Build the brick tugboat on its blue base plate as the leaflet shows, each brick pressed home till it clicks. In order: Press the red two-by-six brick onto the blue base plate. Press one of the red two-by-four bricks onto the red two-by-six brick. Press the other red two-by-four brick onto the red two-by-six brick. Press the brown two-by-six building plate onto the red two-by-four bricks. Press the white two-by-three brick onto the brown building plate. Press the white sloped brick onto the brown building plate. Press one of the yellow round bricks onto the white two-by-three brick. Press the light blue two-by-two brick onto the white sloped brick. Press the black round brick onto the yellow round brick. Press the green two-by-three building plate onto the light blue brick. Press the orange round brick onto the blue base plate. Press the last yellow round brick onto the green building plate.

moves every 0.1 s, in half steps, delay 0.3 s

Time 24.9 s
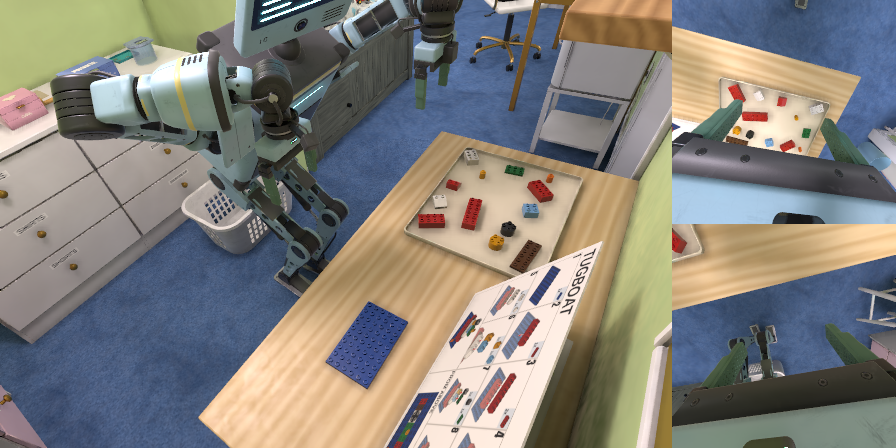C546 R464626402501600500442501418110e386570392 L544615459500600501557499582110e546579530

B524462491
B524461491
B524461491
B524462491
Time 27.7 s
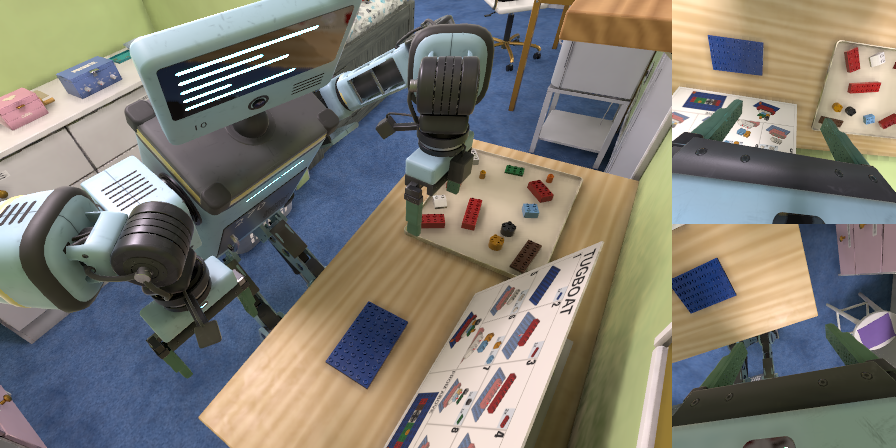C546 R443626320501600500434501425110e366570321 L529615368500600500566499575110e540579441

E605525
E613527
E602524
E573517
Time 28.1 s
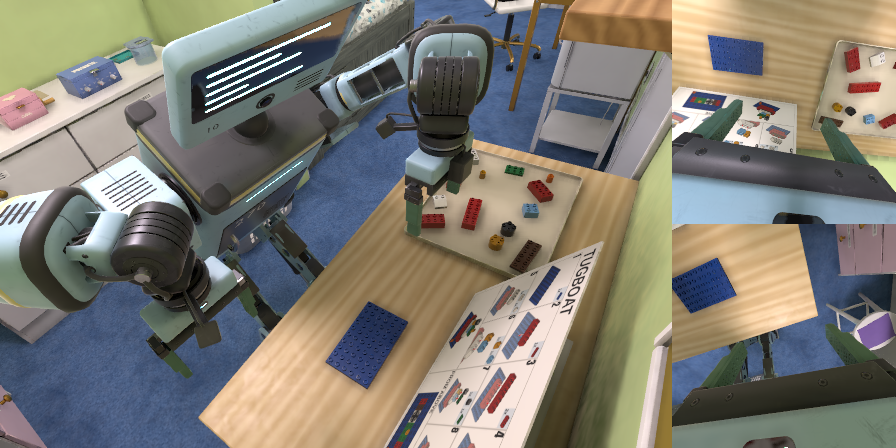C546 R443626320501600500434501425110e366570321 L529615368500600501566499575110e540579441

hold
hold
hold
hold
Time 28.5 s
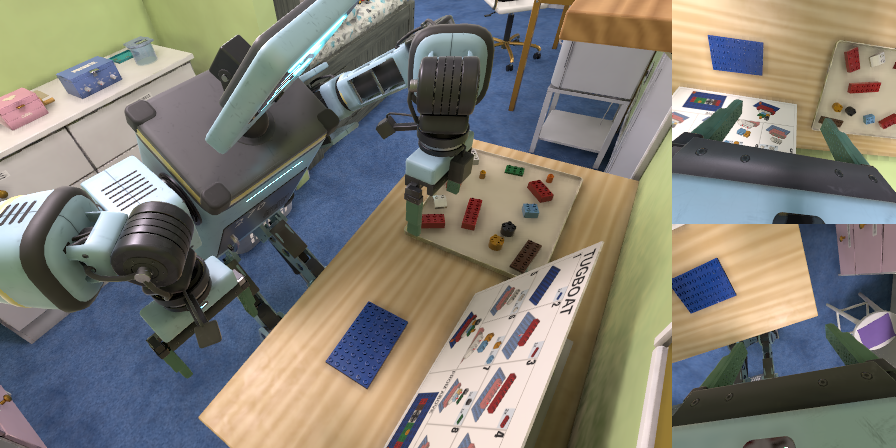C546 R443626320501600500434501425110e366570321 L529615368500600501566499575110e540579441

hold
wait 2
R482500502 L509512514500486500460
R459500503 L518524530500472500460
R442500502 L529536545500456500460
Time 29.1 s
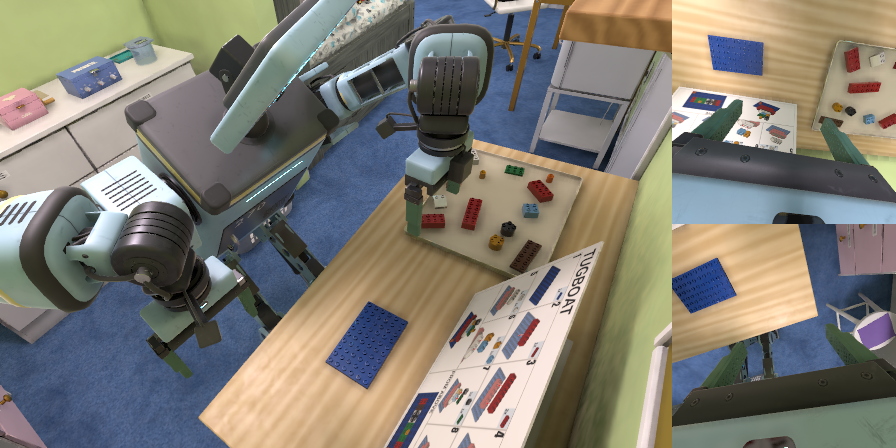C546 R443626320501600500434501425110e366570321 L529615368500600501566499575110e540579441

R432500503 L538546557500444500460
R427498503 L543556566500440500467
R427498503 L546560571501440502500e530518581
R432500503 L547562573501438502500e527522582
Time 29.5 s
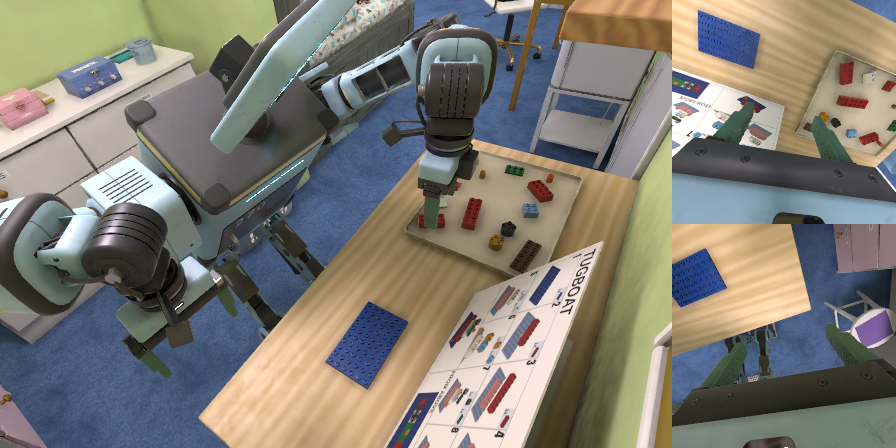C546 R432626320501600500434501425110e354578321 L535623377501600500539499592066e546581452

R440502503 L548560575500438500500e530542579
R458500501 L548562575500438500500e527550577
R475500502 L549562572500438500500e517540579
R488500502 L549562572500440500500e509534573
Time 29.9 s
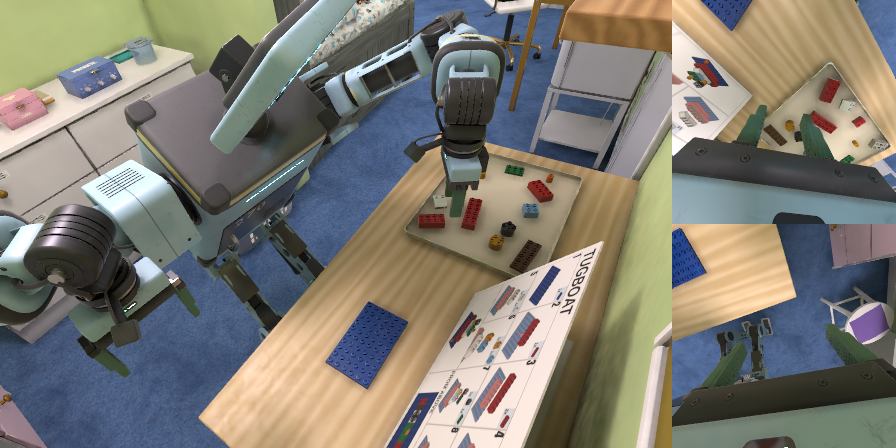C546 R417626321502600500434501425110e343596319 L546636393500600500493500600047e553588469

L547560573501440502500e505536574
L546558571501438502500e500534571
L545556567500438500500e496528564
L537546555500440500500e495526550
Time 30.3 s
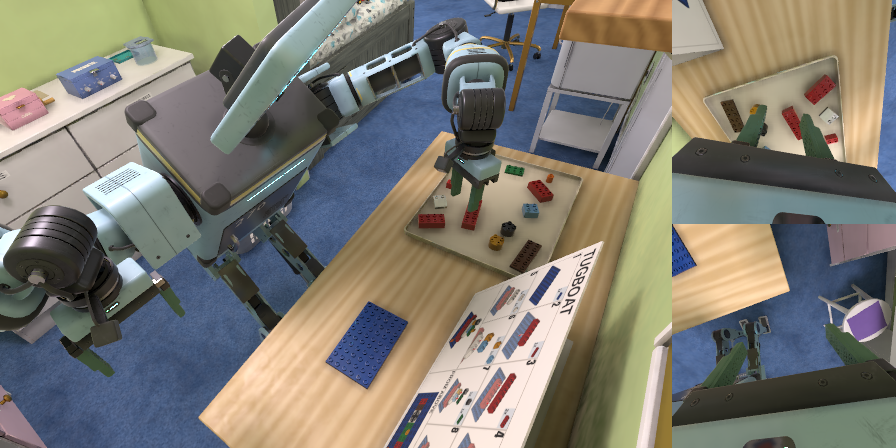C546 R414626321501600500434501425110e342601318 L556650409500600500448500586047e556597486

L526536542500442500500
L518526530500454500500
L512514517500470500500
L504506507502486499500
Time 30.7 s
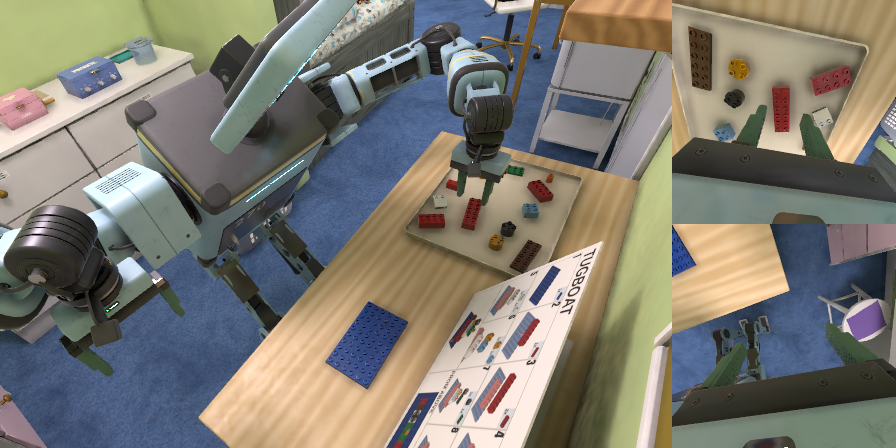C546 R414626321501600500434501425110e342601318 L564660422500600499415500553047e555603498

hold
R499500498 L500500500500500500500
hold
hold
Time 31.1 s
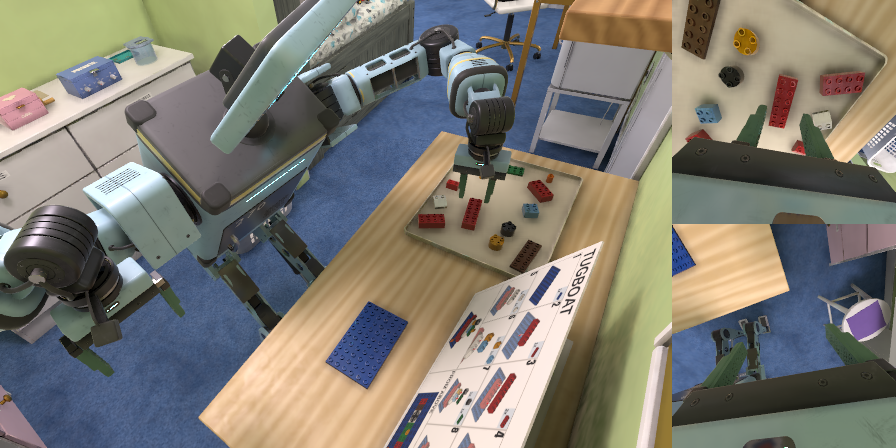C546 R414626321501600500434501425110e342601318 L566662424500600500409500541047e554604500

hold
hold
L503518501
L505536503
L506544504
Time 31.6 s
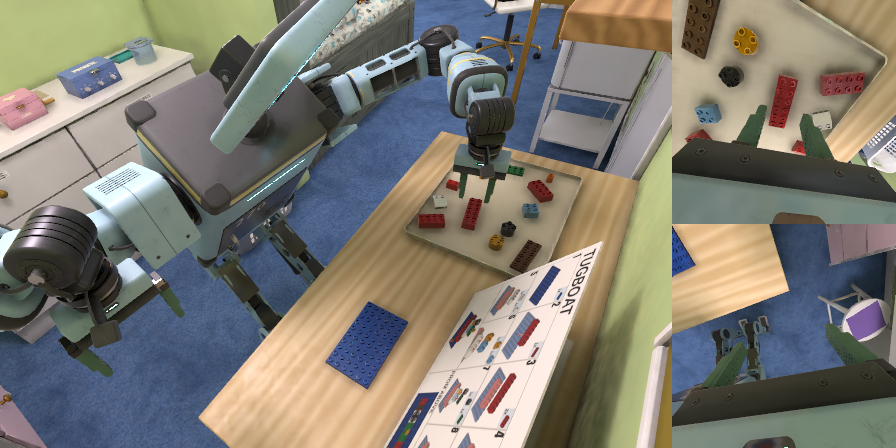C546 R414626321501600500434501425110e342601318 L566662424500600500409500541047e554604500

L504542505500502500500
L503534503
L501524502
L500518500e500498500
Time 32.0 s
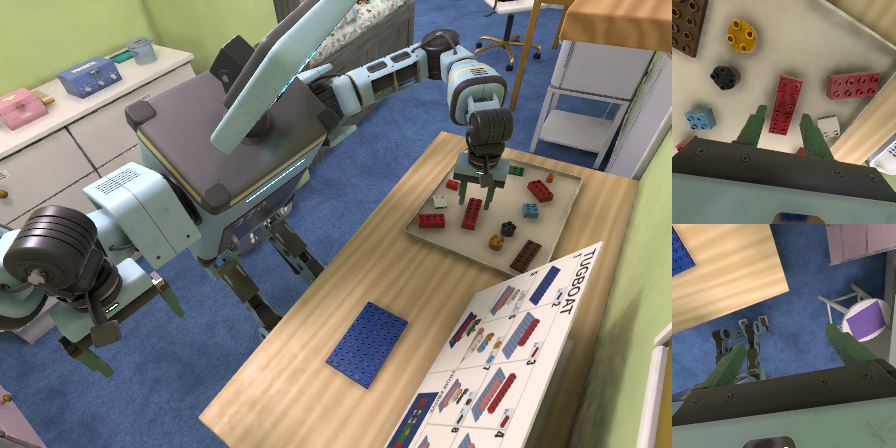C546 R414626321501600500434501425110e342601318 L567671425500600500409500541047e555607500

L499516498
L499512498
L500510500
hold
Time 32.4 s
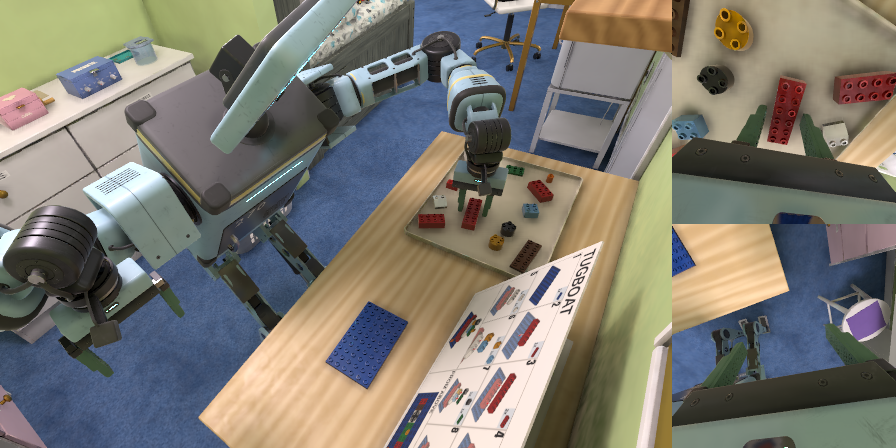C546 R414626321501600500434501425110e342601318 L567676425500600500409500542047e555608500

hold
hold
L500500500500500500460
L500500500500500500460
L500500500500500500460
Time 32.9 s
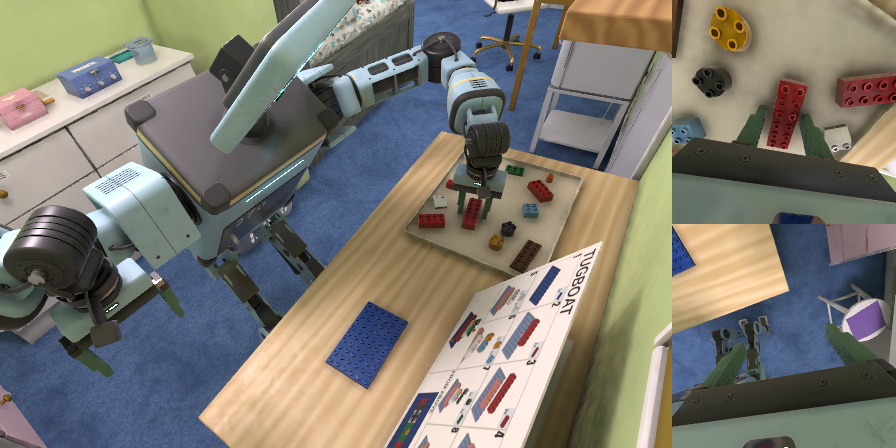C546 R414626321501600500434501425110e342601318 L567677425500600500409500541047e555608500

L500500500500500500469
hold
hold
L500490500
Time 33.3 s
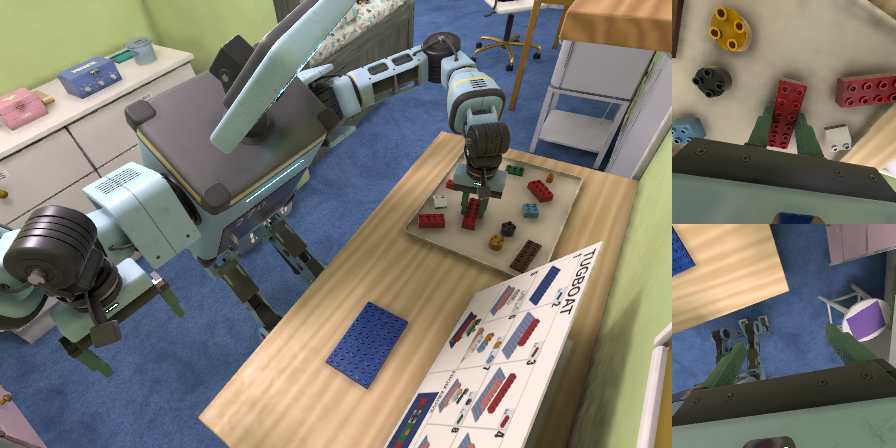C546 R414626321501600500434501425110e342601318 L567677425500600500409500541030e555608500

L500472500
L490458489
L470454468
L452462444502504499500
L436480426e510470427
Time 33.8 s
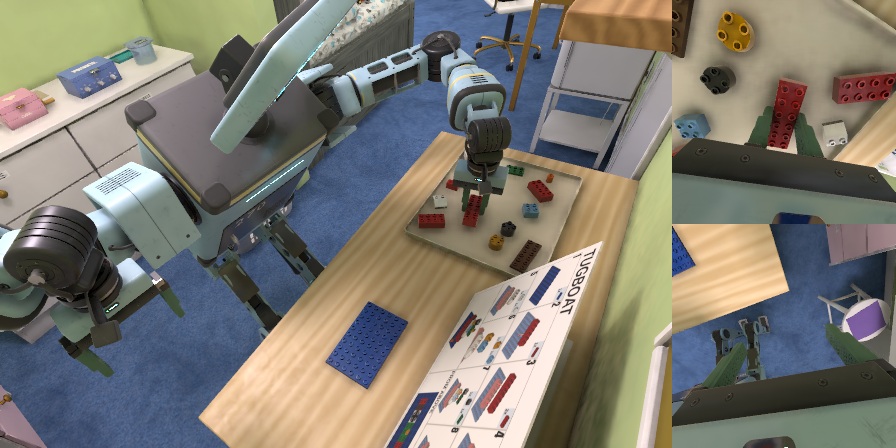C546 R414626321501600500434501425110e342601318 L566672424500600500409500541030e555607500

L428496414500504500500e509474413
L425500413498506501500e506482408
L425500413499506503500e500484403
L425500413501506502500e493482401
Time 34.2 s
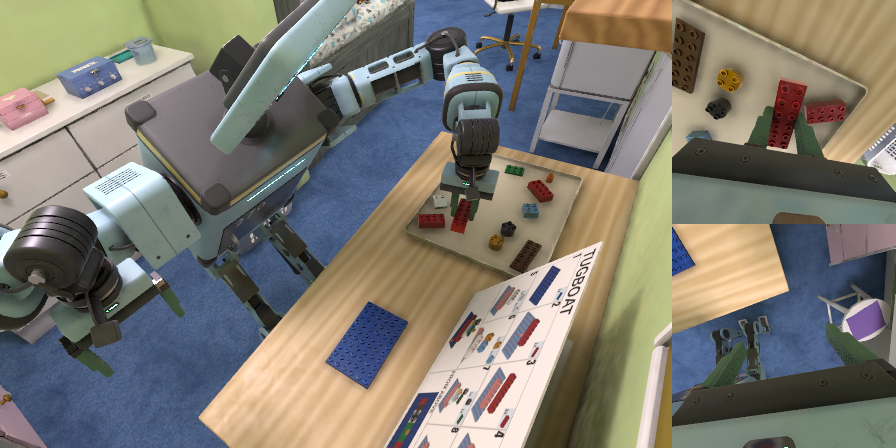C546 R414626321501600500434500425110e342600318 L553666409500600501410500544030e557601485

L425500411500506500500
L425502413
L425502413498504501500
L425502413498506501500e468498401
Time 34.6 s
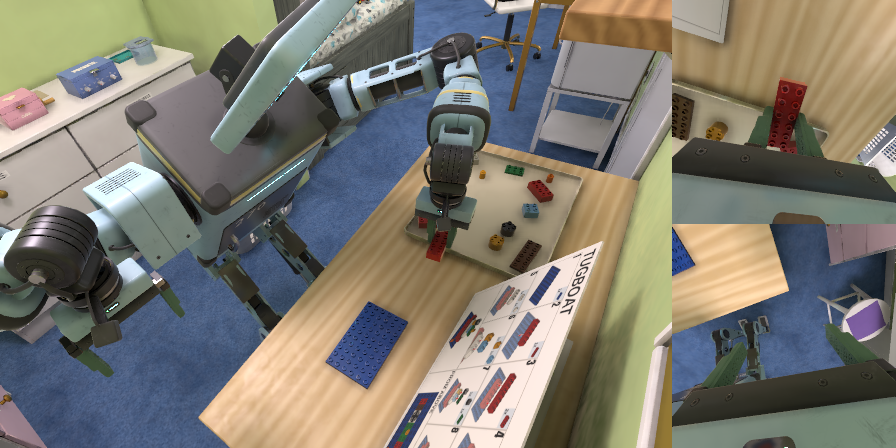C546 R414626321501600500434500425110e342601318 L537666389500600501412500548030e555598462

L425504413498506501500e460498402
L425504413500506500500e452500404
L426506415500506500500
L428508414498506501500
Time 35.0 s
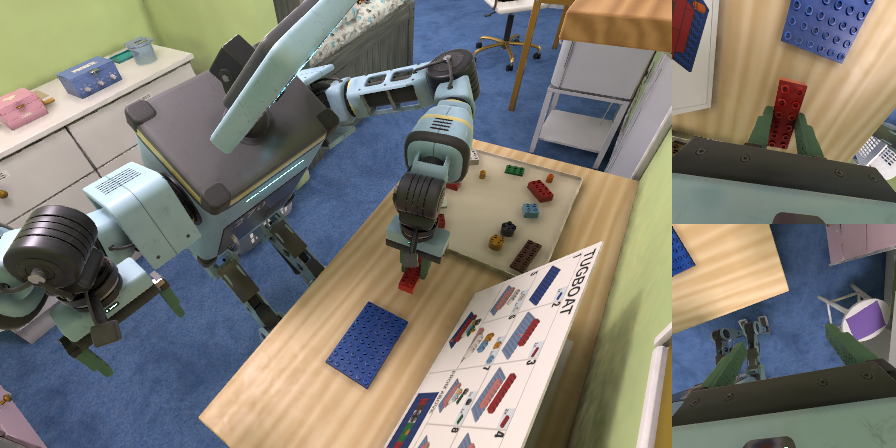C546 R414626321501600500434500425110e342600318 L520667370500600500414500551030e548597440

L435510422498506501500
L445510434
L459512452497504499500
L476514472
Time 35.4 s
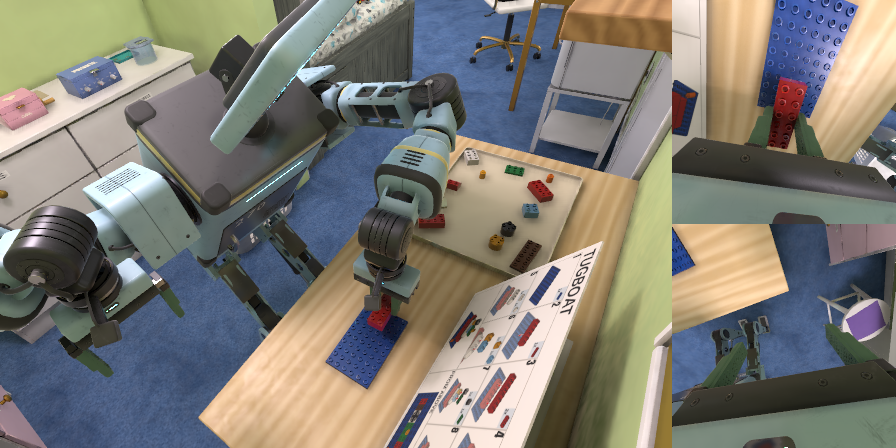C546 R414626321501600500434500425110e342600318 L504669351499600501417499555030e536600420

L489514487500502500500
L498512494
L499508498
L500504500
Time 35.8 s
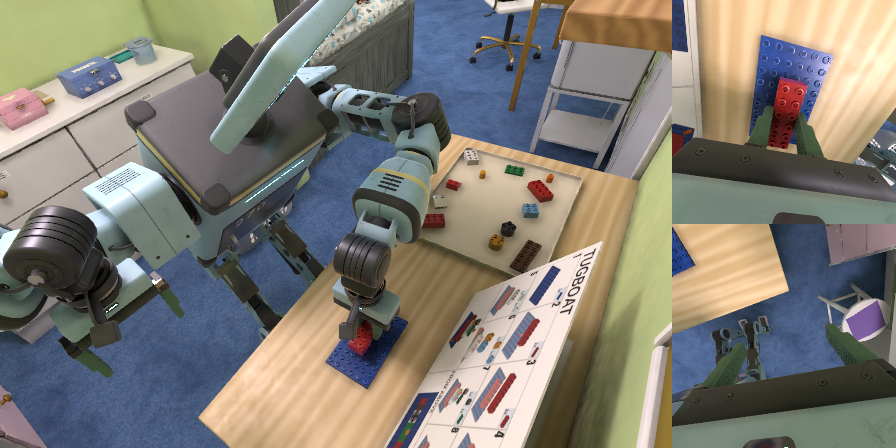C546 R414626321501600500434501425110e342601318 L498672344500600500418500557030e529603413

hold
hold
hold
hold
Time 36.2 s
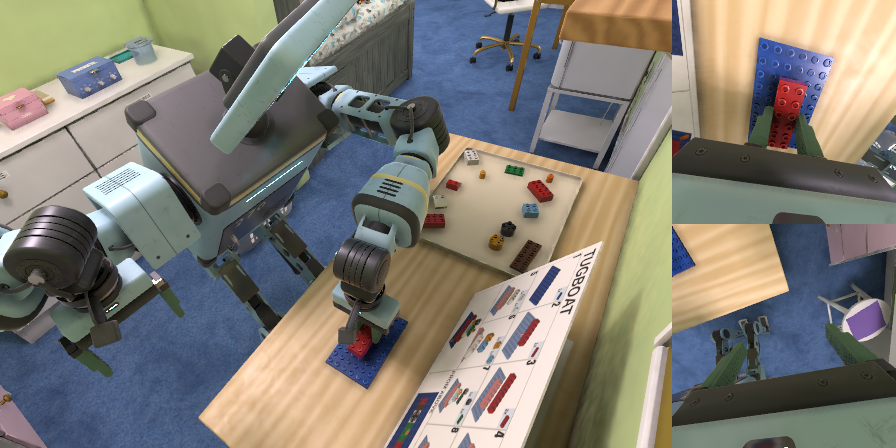C546 R414626321501600500434501425110e342601318 L498673344500600501418500557030e529604413

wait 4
L499504496
L498508494497502499500
L498510494
L499510498500500500500
L500510500
L501510502
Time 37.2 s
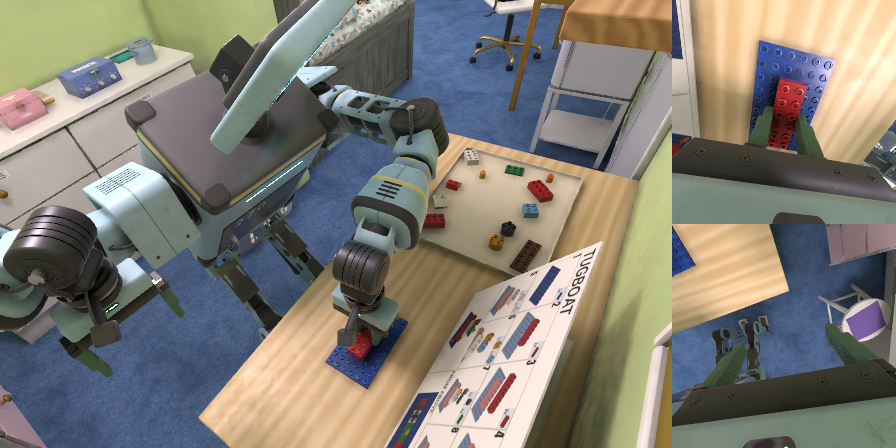C546 R414626321501600500434501425110e342601318 L497674343500600499418501558030e529605412

L500512500
L500518500
L500526500
L500530500
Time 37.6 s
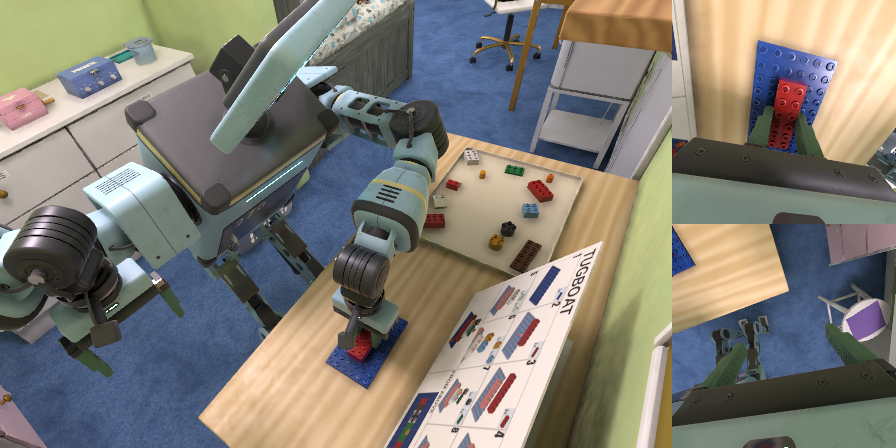C546 R413626321501600500434501425110e342601318 L497676343500600500418500557030e529606412

L500532500
hold
hold
hold
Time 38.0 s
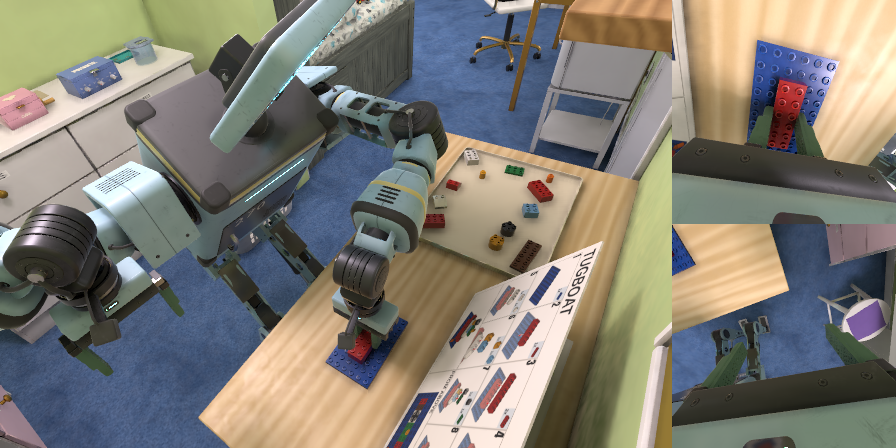C546 R413626321501600500434501425110e342601318 L497676343500600499418501557030e529606412

hold
L500514500
L500504500
L500502500
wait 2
L500502500500500500517
